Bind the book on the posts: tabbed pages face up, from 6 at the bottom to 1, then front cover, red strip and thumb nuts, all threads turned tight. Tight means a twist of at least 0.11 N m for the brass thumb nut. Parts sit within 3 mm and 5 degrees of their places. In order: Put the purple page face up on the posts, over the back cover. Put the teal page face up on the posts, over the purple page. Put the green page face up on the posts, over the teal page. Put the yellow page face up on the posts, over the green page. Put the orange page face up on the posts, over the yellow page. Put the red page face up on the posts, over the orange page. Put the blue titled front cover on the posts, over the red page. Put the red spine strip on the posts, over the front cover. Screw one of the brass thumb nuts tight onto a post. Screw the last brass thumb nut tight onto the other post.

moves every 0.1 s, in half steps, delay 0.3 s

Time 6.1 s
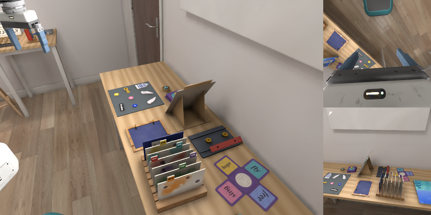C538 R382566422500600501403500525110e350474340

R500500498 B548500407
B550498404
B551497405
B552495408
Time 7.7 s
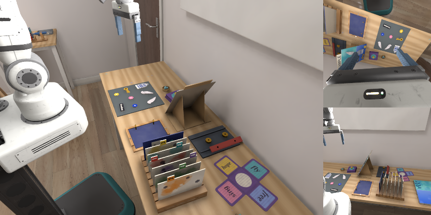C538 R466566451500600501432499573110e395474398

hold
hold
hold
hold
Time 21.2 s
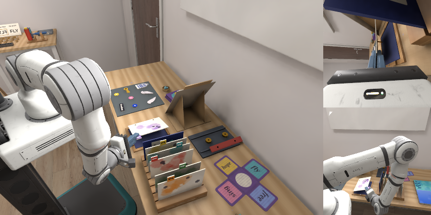C538 R472651392548519585513595472002e459549327

hold
hold
R500504500
R500508500
R500508500
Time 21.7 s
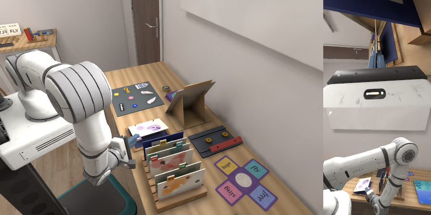C538 R472652392548519585513595471002e459550326

R500506500500500500540
R500504500500500500540
R500502500500500500540
R500500500500500500540
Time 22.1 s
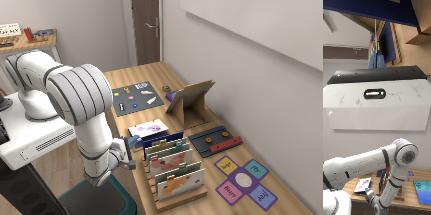C538 R472654392548519585513595471002e459552326

R500500500500500500535
hold
hold
hold
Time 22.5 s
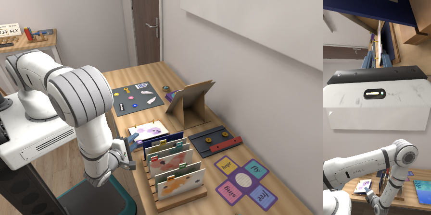C538 R472654392548519585513595471030e459553326

hold
hold
R495498492
R490496485
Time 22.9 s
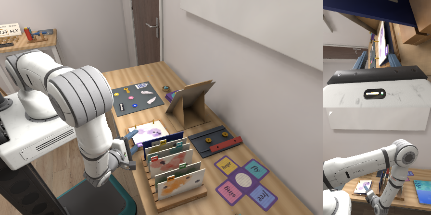C538 R472654392548519585513595471056e459553326

R483496472
R478492460500500500460
R475476454
R475460454500498498500
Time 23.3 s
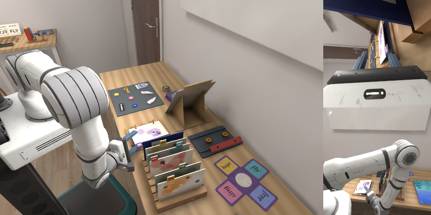C538 R470654390548519585513595471056e457552324

R486446461497490488500
R501440466496482476500
R513442469494474464500
R517448468492468459500
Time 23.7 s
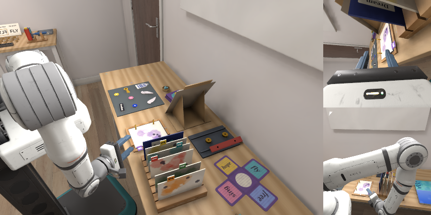C538 R465648380548519586514595471041e447546317

R517450468492468459500
R517452468492468459500
R517454470492468457500
R517456472492466459500
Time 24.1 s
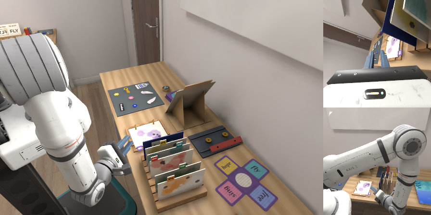C538 R468635372533513593545585472016e445535321

R515458474492466461500
R514460478492464461500
R514464480492462463500
R515468484492462465500
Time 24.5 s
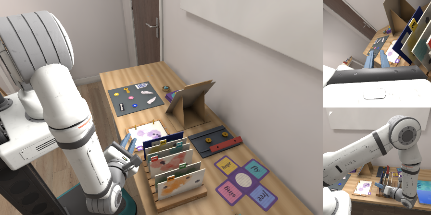C538 R471625366513513598574564482016e447528326

R515470486492462465500
R513474489492460465500
R515482492493458469500
R518488496495456470500
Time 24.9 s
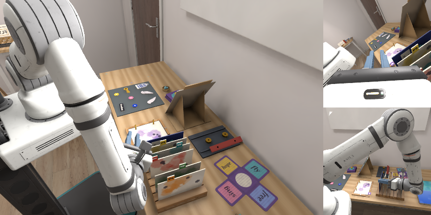C538 R474617362489519598592540503016e451523333

R520494498495456470500
R522500500495454472500
R524506502495454474500
R526510503496452476500
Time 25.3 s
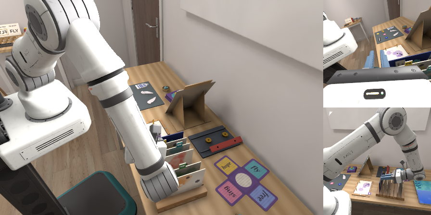C538 R478613361464529589593518532016e455521341

R530510503498452478500
R535508505498452478500
R537508504496450480500
R541506504496450482500
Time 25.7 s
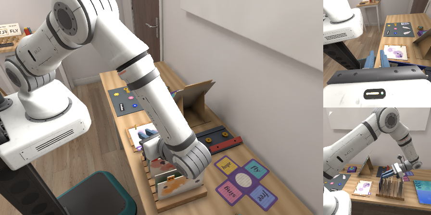C538 R483615361442541570578503562016e462521350

R545504505499450486500
R549502505499448488500
R553502505497446488500
R555500504497448490500
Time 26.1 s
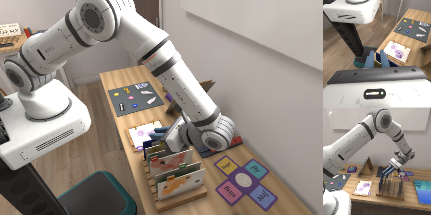C538 R492616362427552545550495587016e469524361

R557500504497448492500
R559500504497448490500
R557500506497448490500
R553500505497452492500
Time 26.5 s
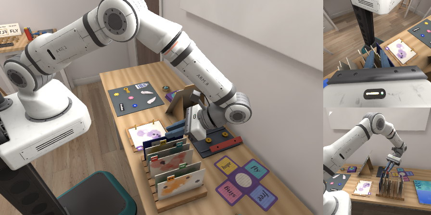C538 R504616363420558513512494599016e476528372

R541500504497464494500
R526500501500478496500
R512500501500490498500
hold
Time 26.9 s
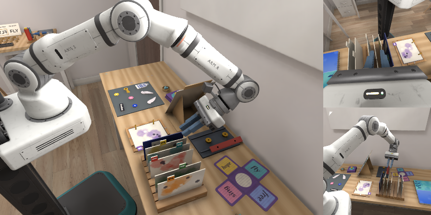C538 R516616365424563482475497597016e480532383

R500500500
hold
hold
hold
R498506500
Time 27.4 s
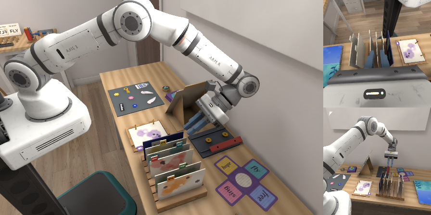C538 R518616365427564477468498595016e481533386

R498514500
R500528500
R500540498500500498500
R500548498
R498552500
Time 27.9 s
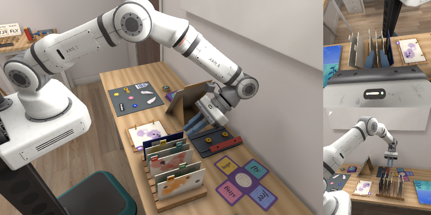C538 R518619365427564477468498595016e481533386

R500550500
R500544500
R498530498
R498520498
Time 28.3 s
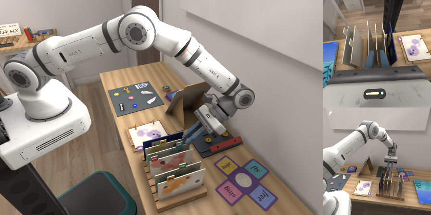C538 R518629365427564477468498595016e483539386

hold
hold
R500500500502500500484
hold
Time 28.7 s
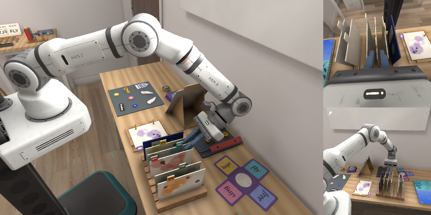C538 R518636364427564477468498595016e485544385

R500500500500500500500
hold
hold
hold
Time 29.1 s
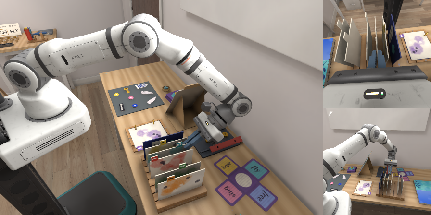C538 R518636364427565477468497595002e485544385

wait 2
R500486500
R498470500
R485450495
R467438489
R435434478
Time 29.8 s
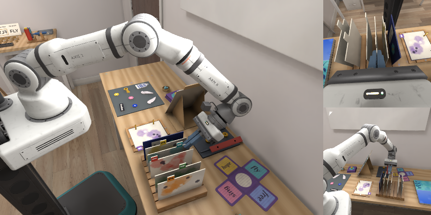C538 R518635364427564477468498595002e485543385

R408438469
R398442466500504500500
R400446468500508500500
R413454473498516502500
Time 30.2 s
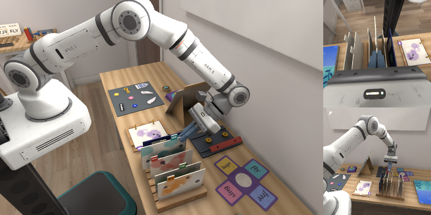C538 R510623362427565477468498595002e479529384

R425464477496526502500
R440476484494538503500
R453484491494548505500
R463490494492552505500
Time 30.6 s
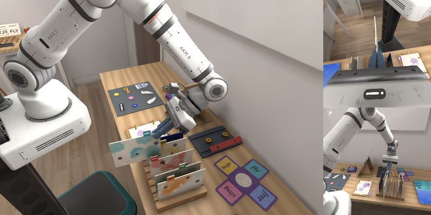C538 R489611355426565481474498597002e466510379

R468494497493554507500
R470498503495554509500
R475500507495552511500
R479502512495552513500
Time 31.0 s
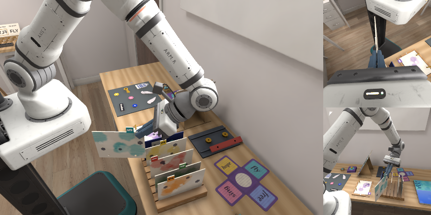C538 R478608352422563504507502600002e460506371

R484504516495552513500
R485506516497552514500
R488508517498552516500
R490510519498552518500
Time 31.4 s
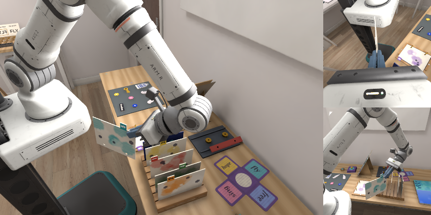C538 R473607354425558533545508589002e457507363

R492510521500550520500
R496510521502550520500
R498510522502550522500
R500512524502548524500
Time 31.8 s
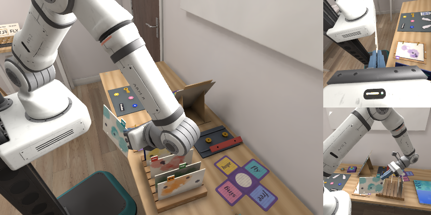C538 R470609358437550559574517564002e455509355

R502514524505546526500
R507514525507546527500
R509516525507546527500
R509516527507546527500
